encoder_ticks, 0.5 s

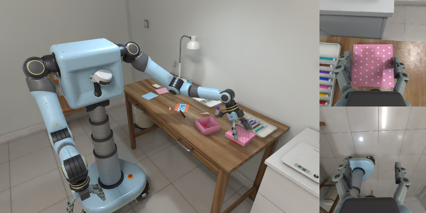R joints 29 0 85 0 -115 0, 508 -241 20, -5 0 -100, 0 -100 0, 104. L joints 37 38 59 37 -64 -18, 635 588 74, 56 9 -82, 5 -100 -7, 101. Torso joints 403. Camera 1073 -269 755, -71 49 -50, 57 82 -1
2384,2048,3020,2047,742,2048,104,2466,2479,2722,2470,1324,1848,101,403

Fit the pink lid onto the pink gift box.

2383,2048,3021,2047,743,2048,104,2304,2513,3015,2318,1199,2289,97,403
